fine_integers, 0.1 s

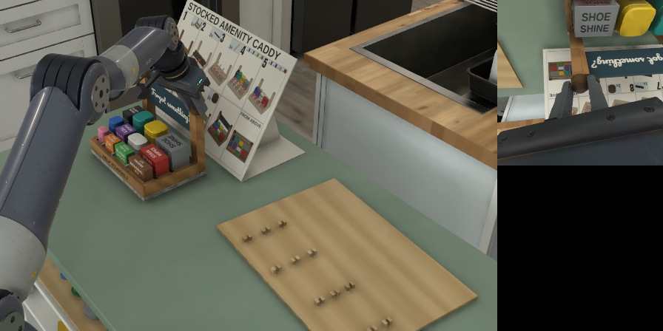R 690 411 182, 43 9 -90, -26 96 -3, 25. Base. Camera -35 -674 963, 51 63 -59, 78 -62 0
68983,41064,18207,-3673,26675,456,2481,0,0,0

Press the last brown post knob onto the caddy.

69012,41108,18074,-3695,26676,421,0,8,-2,1
